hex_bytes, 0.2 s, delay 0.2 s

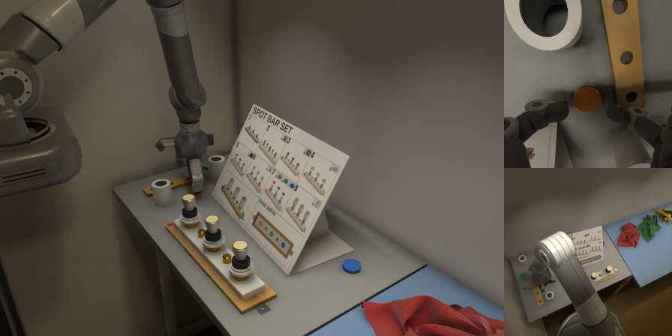R -186 632 1180, -1 100 4, -28 -4 96, 47, tips 0 -36 158, 30 121 160, 0 34 160, -30 122 159. Camera 664, -1 45 90, 100 2 0

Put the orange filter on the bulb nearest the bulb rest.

8037F883F800800800AF9800800800800800800800800800800800800
